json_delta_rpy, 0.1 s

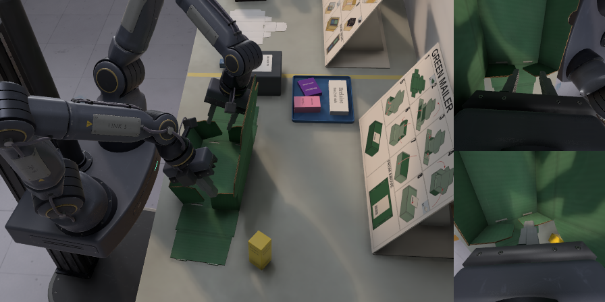R 396 -108 70, 44 2 -90, 90 3 44, 0. L 366 107 81, -31 -1 -95, -95 -3 31, 43. Base. Camera 656 -811 1039, -19 64 -74, 97 22 -6

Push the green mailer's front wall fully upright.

{"left": {"position": {"x": 3.7, "y": -0.2, "z": -2.1}, "rotation": {"roll": 0.0, "pitch": -1.6, "yaw": 0.1}, "grip": 0.23}}
